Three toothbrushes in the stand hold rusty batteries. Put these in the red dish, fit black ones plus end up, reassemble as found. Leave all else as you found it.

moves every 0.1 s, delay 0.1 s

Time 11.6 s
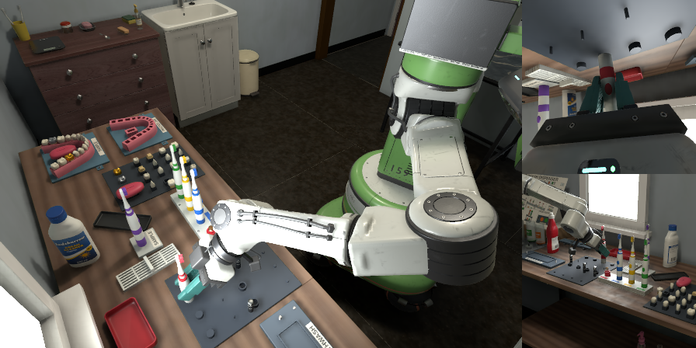C543 R459666334434571475536500407024e560585312

hold
R500500500500500500513
hold
hold
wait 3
R500499501
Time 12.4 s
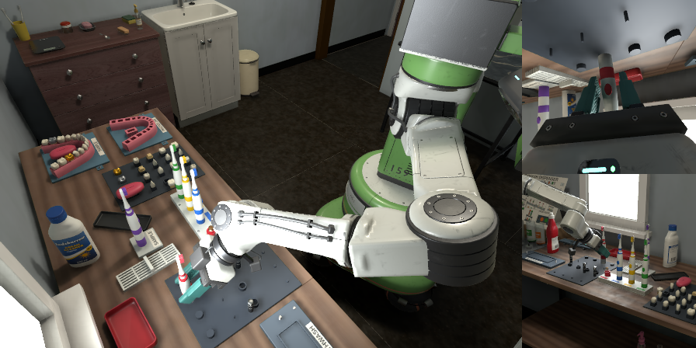C543 R459667334434571475536500407037e561585312

R505498503e502495500
R513495506
R523491511
R529489519500499500500
R527489529499496501500e504500499
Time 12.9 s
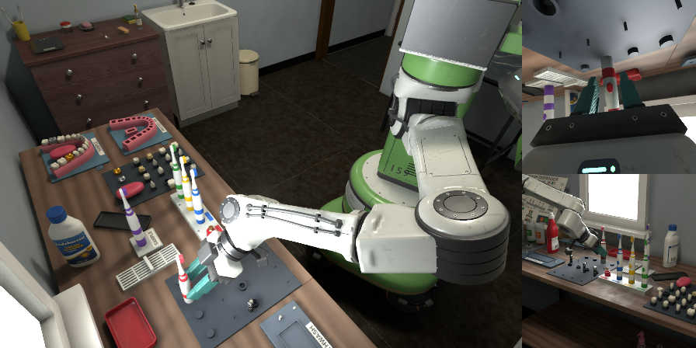C543 R464665337434571475536500407037e564583311

R520491538499493502500e484506504
R515492547498492502500e470512506
R512493551498491502500e457517511
R508495553498491503500e445521519
R504498553498491503489e438522527
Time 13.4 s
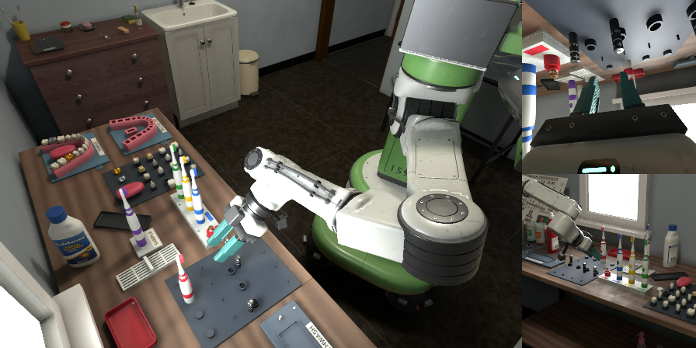C543 R475660357435568466547500412037e555587313

R501499547499492502500e439521533
R498500538499492502500e450517531
R492503522e470513521
R487508506499498501500
R484508493
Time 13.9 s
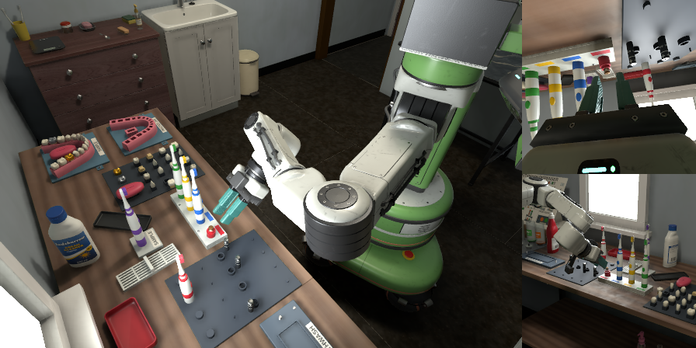C543 R475660379438565456558501419026e529597328

R483507489
R486506490
R492504494
R497502497
hold
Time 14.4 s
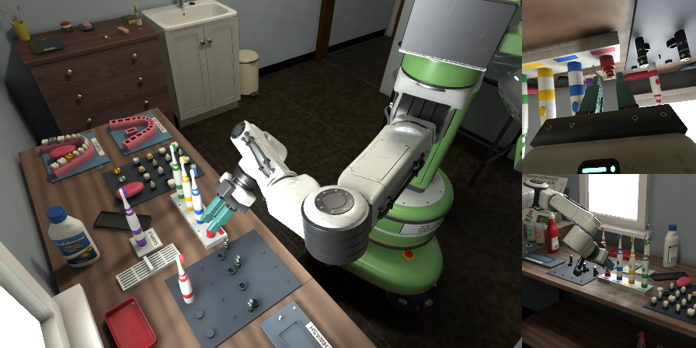C543 R468664375438564455559500419026e529599327

hold
R500500501500499500474
Re497498502
R500499500500500500500
hold
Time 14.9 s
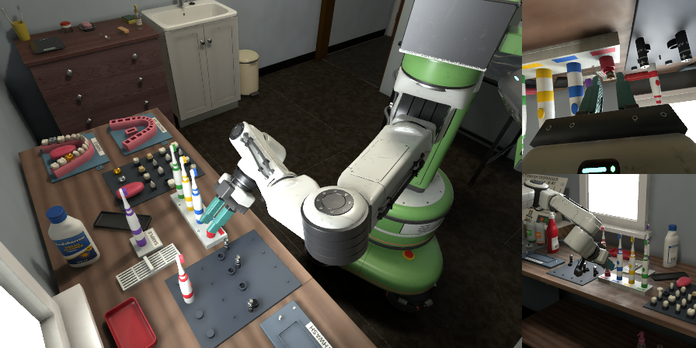C543 R468664375438564455559500420026e529599327

R500500500
hold
hold
hold
R500499500
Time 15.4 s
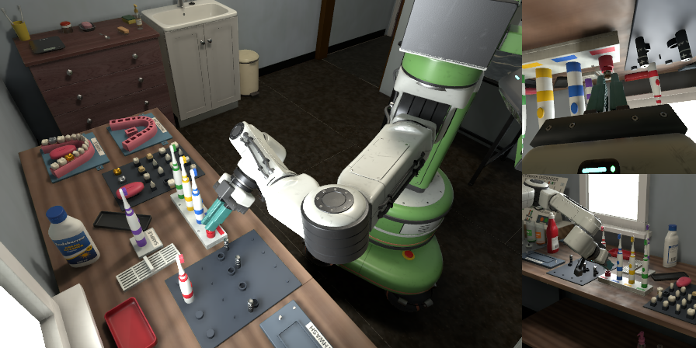C543 R468664375438564455559500419010e529599327

R500495500
R500490500
R501484500
R500481500
R500483500e500487500
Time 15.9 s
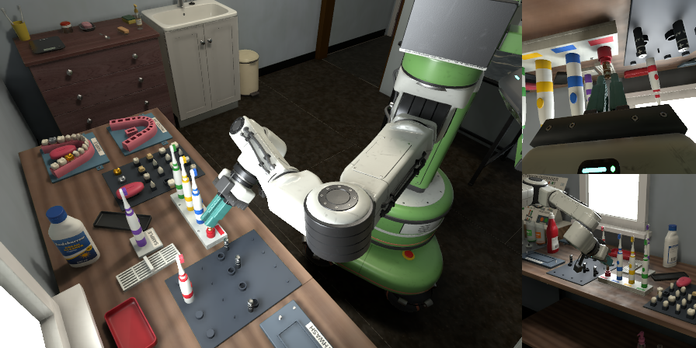C543 R468659375438564455559500419010e530597327

R500487500
hold
R500498500
hold
hold
R504496503
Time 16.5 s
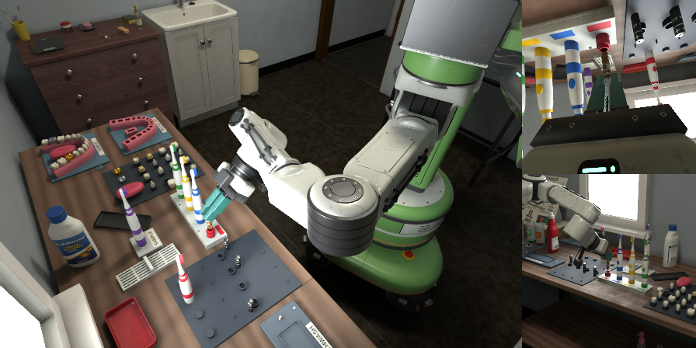C543 R468654375438564455559500419010e530593327

R509493506
R511490504501499499500
R510489497501498499500
R504490483502497498500
R495492470503495497500e523490485
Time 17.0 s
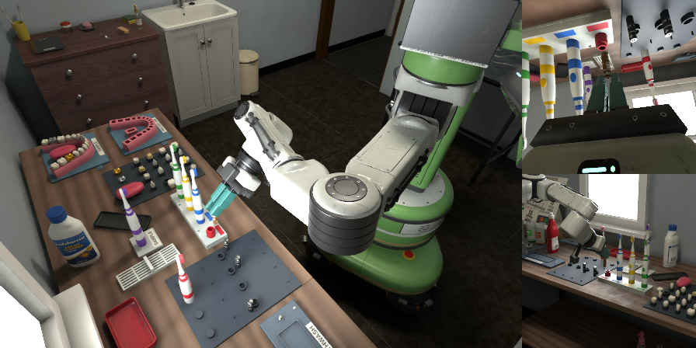C543 R472651376439565455560501420010e531591326

R483492462504493497500e523490486
R474492460505492496500e516495491
R467494461505491495500e508499495
R462495464506491495500e498500501
R460497467506491496500
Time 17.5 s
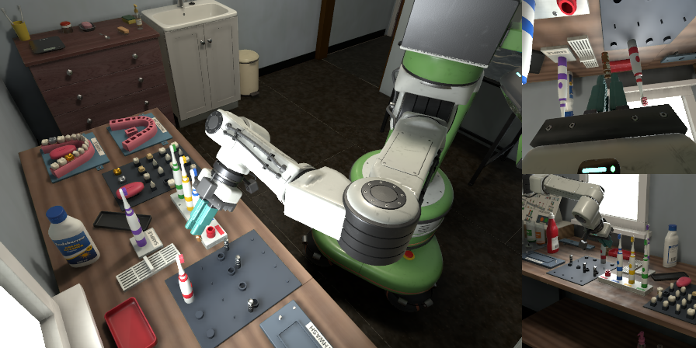C543 R462647357450573453570501429010e540588320

R460497468505491496500
R461501467505491496500e482507511
R463504465505491496500e482508512
R466509463505492496500e481509513
R470515463504493496500e481511514
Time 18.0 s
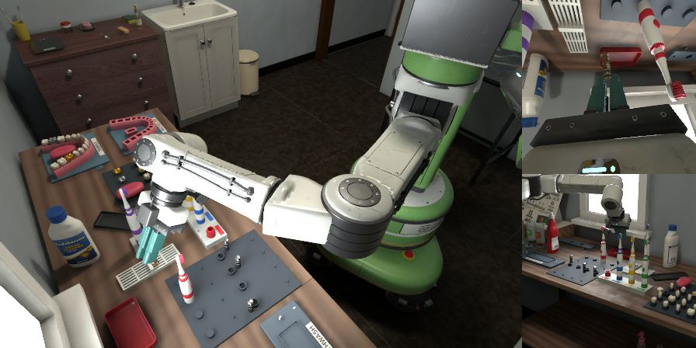C543 R441647339465581453581501442010e532591325

R477520469503494497500
R484523477502496498500
R492520487501498499500
R497516495
R499509500
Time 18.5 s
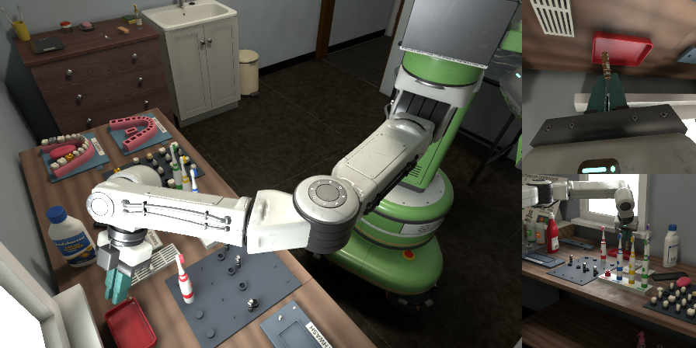C543 R430657324475586456587500450010e525598331

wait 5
R500499500
hold
hold
R501499500
hold
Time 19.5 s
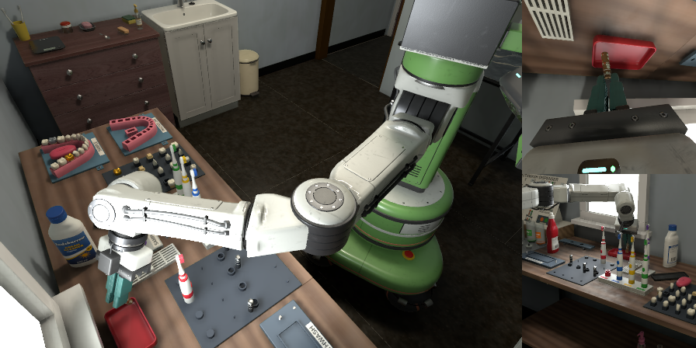C543 R429659324474586455587500450010e524600331

R500500500
R500503500
R500507500
R500511500
R500513500
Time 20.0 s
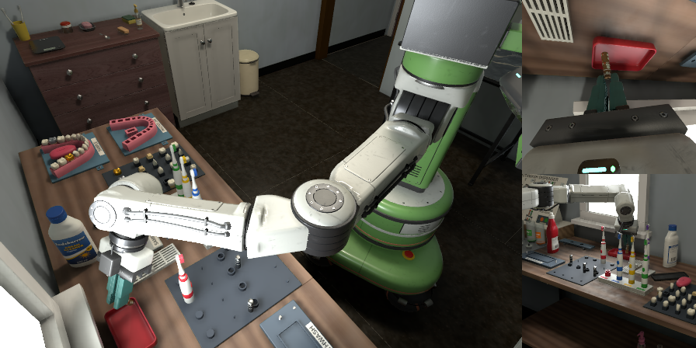C543 R430661324475586455587500450010e524600331

R500511500
R500508501500500500516
hold
hold
hold
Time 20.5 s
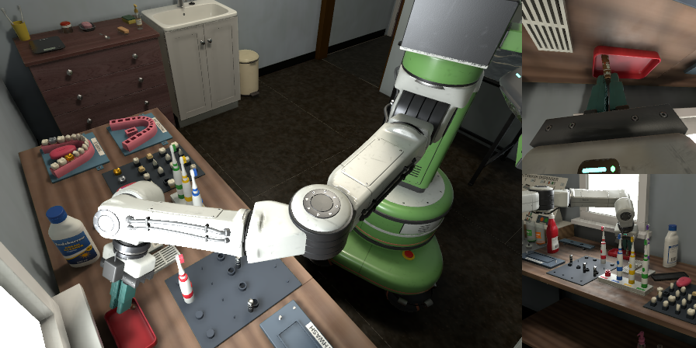C543 R429666324474586455587500450010e524603332

hold
hold
hold
hold
hold
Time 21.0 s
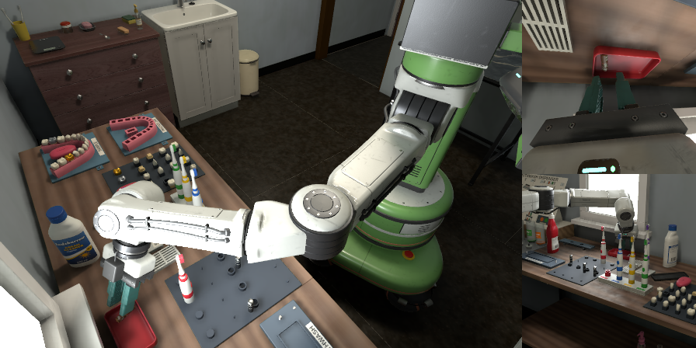C543 R429666324474586455587500450026e524603332

R501494500
R501488501e500490499
R503482506
R507480514499502501500
R513483526498505502500
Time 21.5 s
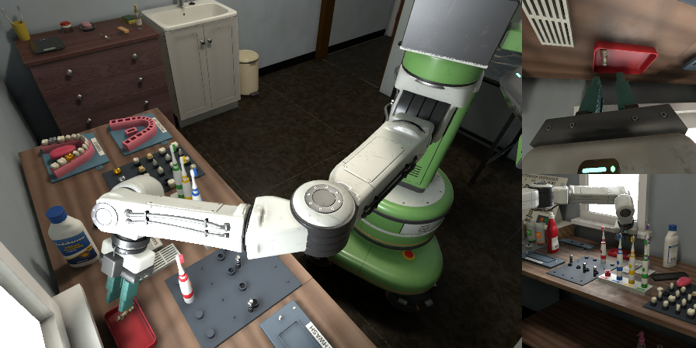C543 R430661325474586455587500450026e524600331

R518489536497507503500
R524494539496508503500e513493488
R530497538496508503500e513491489
R534499534496509503500e516493488
R538501530496510503500e519495487
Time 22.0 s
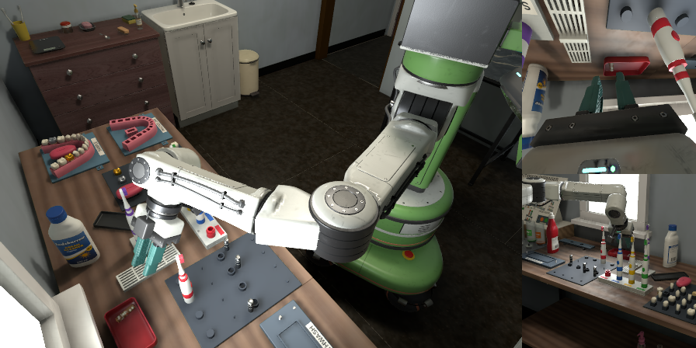C543 R441656343464581454580501440026e531596326

R542503526496510503500e520495487
R543505523496509503500e520498488
R543505521496510504500e521498488
R542505521496511504500e518499490
R539505521496508503500e510501494
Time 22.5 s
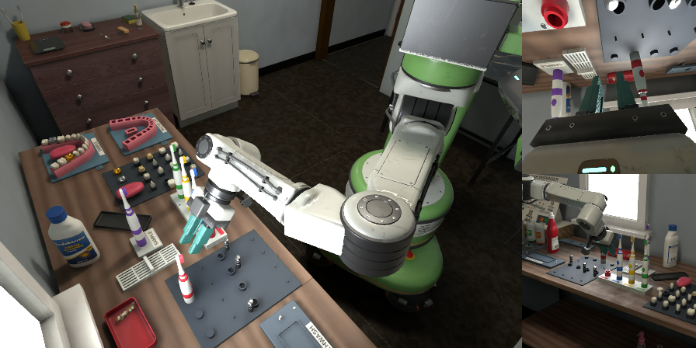C543 R463657356450575456567501426026e542594319

R533506521498505501500e503505498
R523503517499503501500e498501501
R513502511499502501500e497503501
R505500506e497502501
hold
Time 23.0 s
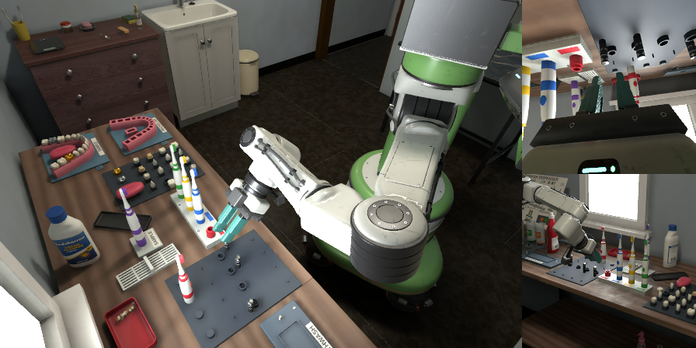C543 R478659366443571458559501420026e544595317

hold
hold
R500504500
R500508500
R500511500
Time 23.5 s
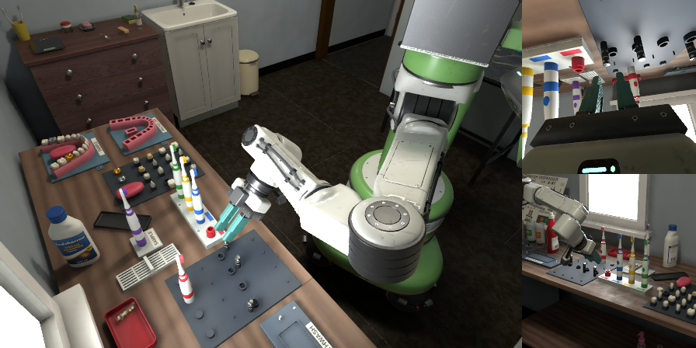C543 R478660366443571458559500420026e544595318

R500511500
R500510500
R500507500
hold
hold
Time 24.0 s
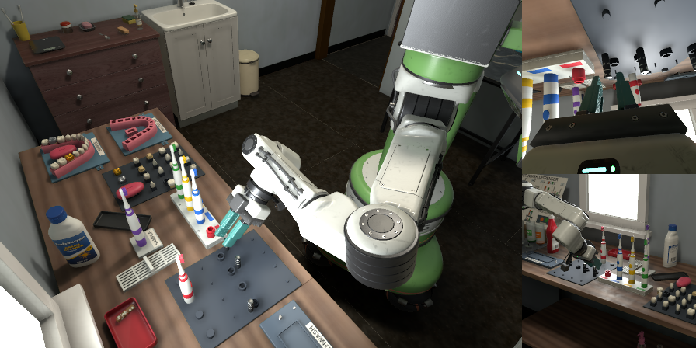C543 R478666366443571458559500420026e544599318

R500499500500500500474
hold
hold
hold
hold
hold
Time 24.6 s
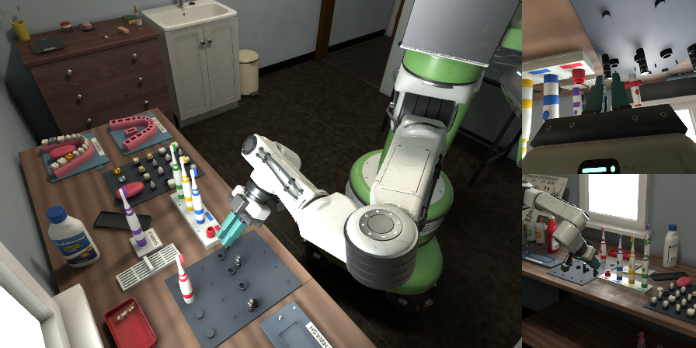C543 R478666366443571458559500420011e544599318

hold
R500494500
R500488501e499490500
R499482504e495485501
R498479510
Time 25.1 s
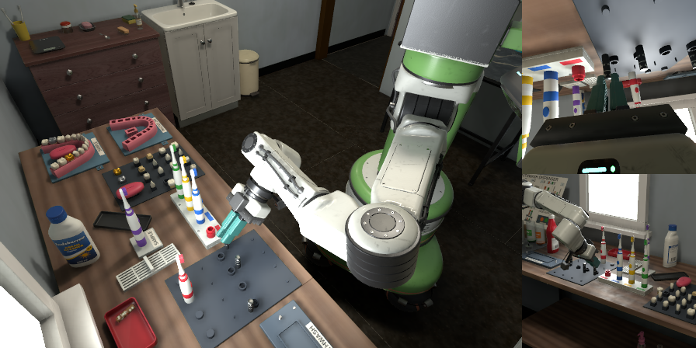C543 R478663366443571458559500420010e544598318

R495480520
R492485528
R488490525
R486493515e481497513
R483497502
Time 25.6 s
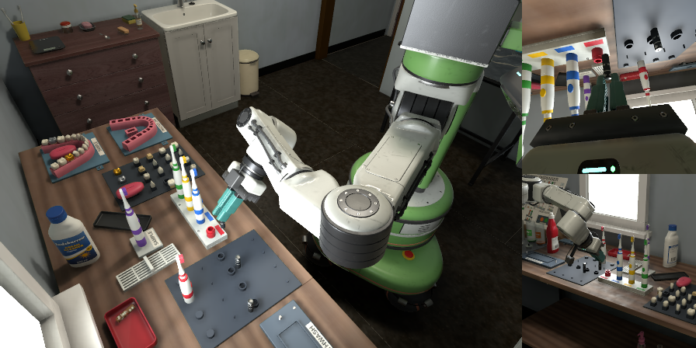C543 R475655376443571458559500420010e534595324

R482500493
R487504492
R493505495
hold
hold
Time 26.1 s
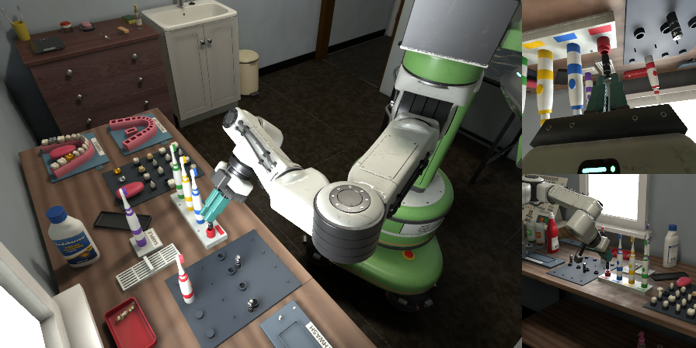C543 R468655375443571458559500420010e532595325

hold
R500501500
R500503500
R500504500
R500504500
R500503500
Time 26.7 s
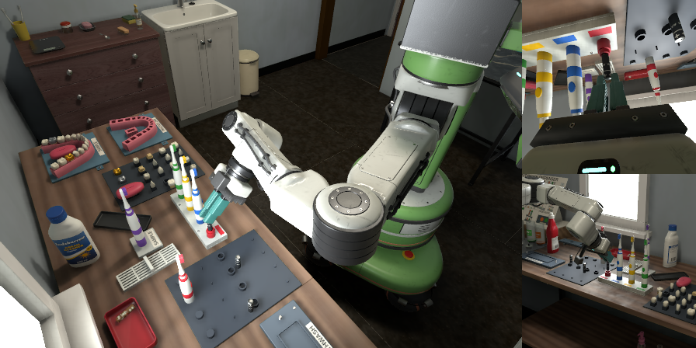C543 R467656375443571458559500419010e532596325

R500503501
hold
R500501500
hold
hold
R501503500
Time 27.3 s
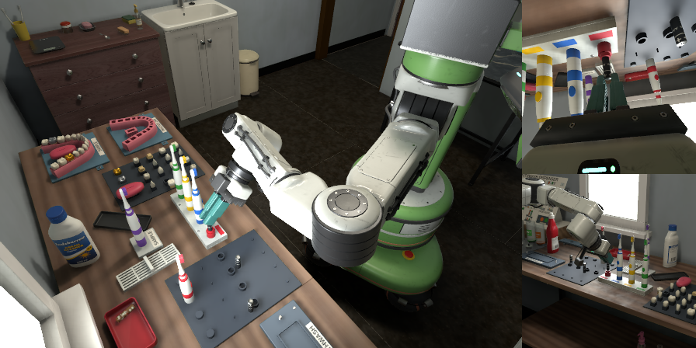C543 R467658375443571458559500420010e532597325

R501507500e499501501
R500511500
R499513500
R500511501
R501507501500500500511
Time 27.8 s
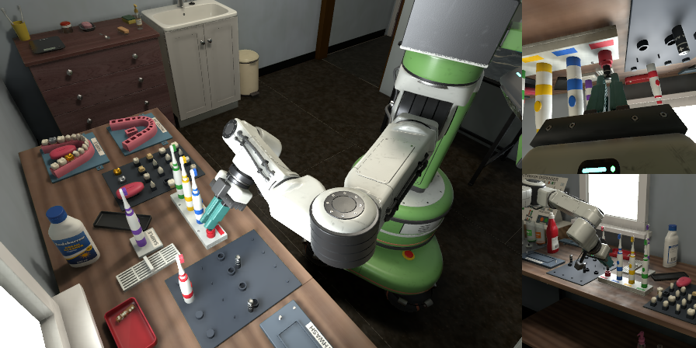C543 R467662375443571458559500420010e532599325

hold
R500501500
hold
R500500500
hold
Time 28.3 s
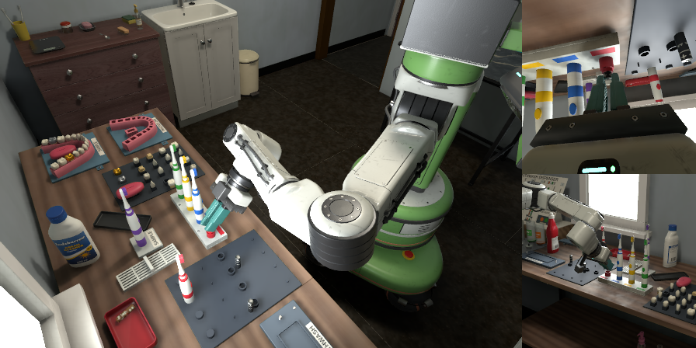C543 R467664375443571458559500420016e531600326

hold
hold
R504498503
R509495507
R515492511e496495502
R519490512
